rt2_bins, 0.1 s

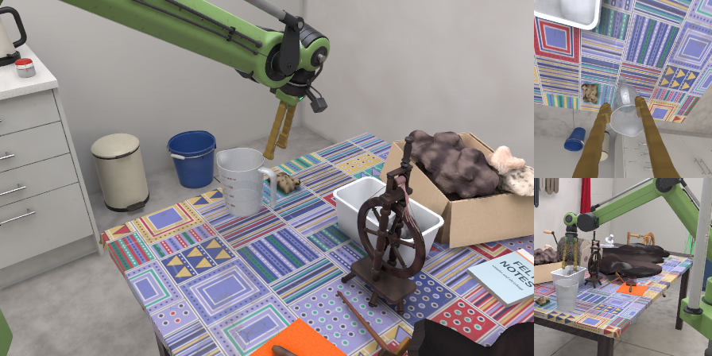R 529 662 983, -26 10 -96, -35 -94 0, 46. Camera 694 -264 1494, -17 83 -53, 98 18 -2

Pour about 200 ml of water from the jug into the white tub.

0 126 127 125 128 128 126 133
